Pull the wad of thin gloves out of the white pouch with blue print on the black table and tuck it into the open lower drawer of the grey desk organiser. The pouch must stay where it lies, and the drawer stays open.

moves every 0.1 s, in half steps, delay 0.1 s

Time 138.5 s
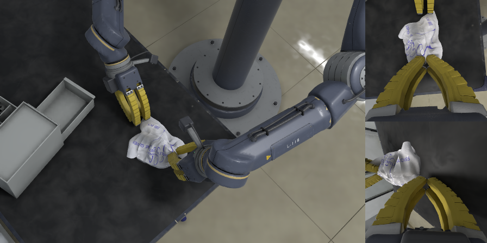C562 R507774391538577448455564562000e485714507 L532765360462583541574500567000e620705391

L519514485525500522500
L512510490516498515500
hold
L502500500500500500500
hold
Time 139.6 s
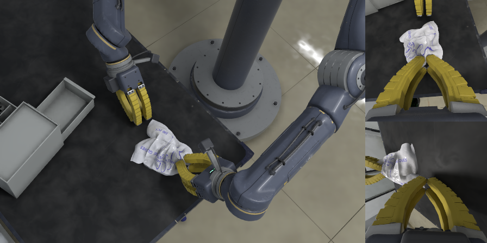C562 R508770389538576448455564562000e484712505 L535767358452571552574500568000e617705392

R518488475
R525514468
R522530475
R508532489
R500534498
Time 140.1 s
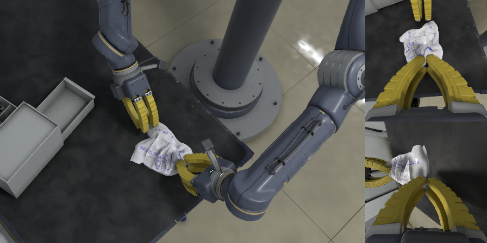C562 R512772383538577448455564562000e490712499 L535767358452571552574500568000e617705392

R502530498
R502518498
R500512500
hold
hold
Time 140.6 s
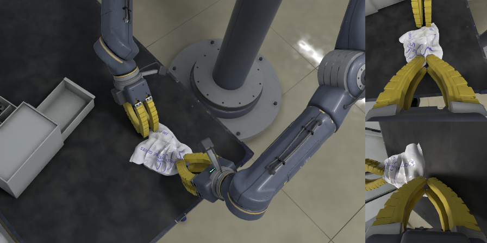C562 R512774383538576448455565562000e492713499 L535767358452571552574500568000e617705392

L506500491
L511500483
L514500478
L514500478
L514500476
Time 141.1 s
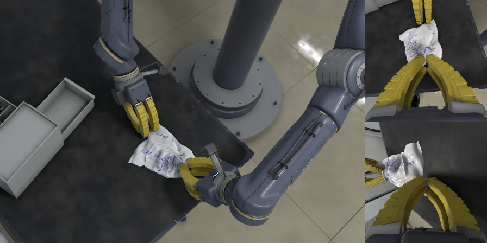C562 R512774383538576448455564562000e492713499 L538767354452571552574500568000e615703391

L514502478
L514500476
L514498478
L511498483
hold
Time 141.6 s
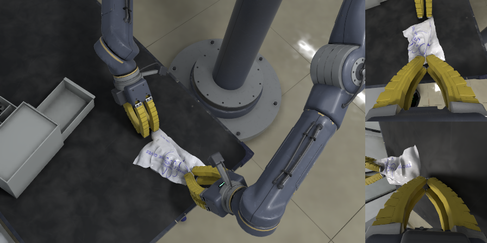C562 R512774383538576448456565562000e492713499 L541767349452571552574500568000e609698390

hold
hold
hold
hold
hold
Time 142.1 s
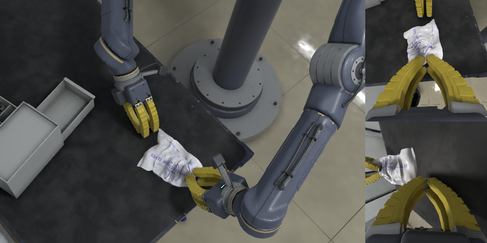C562 R512774383538576448456565562000e492713499 L541767349452571552574500568000e609698390

L498502502
hold
L498502500
hold
hold
R494496509 L496486501495500495500
